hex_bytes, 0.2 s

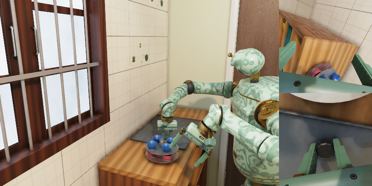R 156 590 1256, 0 100 0, -100 0 3, 31. L 172 445 820, -54 82 15, -79 -57 22, 110. Base. Camera 609, 0 23 97, 100 1 0

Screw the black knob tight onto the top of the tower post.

8047FD7D38098017D3C6A800800800800800800000800800800
